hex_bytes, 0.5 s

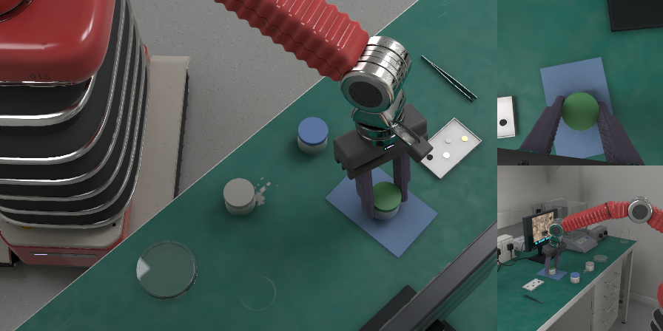R 153 1179 500, 12 96 -24, -89 -1 -46, 48. Camera 1209, -4 90 43, 100 5 0

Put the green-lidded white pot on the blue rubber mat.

8037FF80A80080080084F
